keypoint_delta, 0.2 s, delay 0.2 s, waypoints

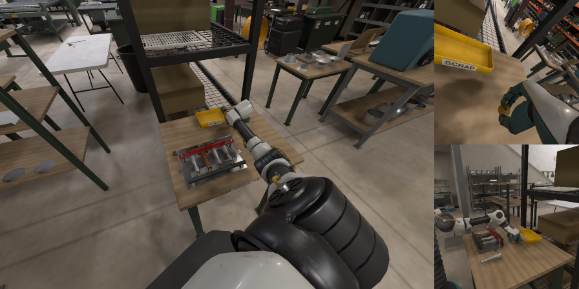R 132 612 708, 0 100 0, 22 0 98, 19, tips 14 30 124, 24 62 126, 6 64 125, -10 43 56, -22 42 51. Base. Head -42 47. Camera 682, 0 73 68, 100 0 0

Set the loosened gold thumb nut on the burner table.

R500553500502501516496501488t503524492i497488496m500489495r500500500l500500500 B500500500
